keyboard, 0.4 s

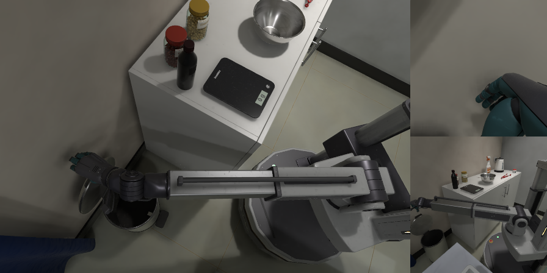R -286 891 217, -40 90 19, -81 -44 39, 60, tips 15 10 121, 21 85 123, 4 85 123, -12 86 119, -27 86 105. Camera 1596, 12 92 38, 99 -13 0

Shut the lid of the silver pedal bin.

> f37
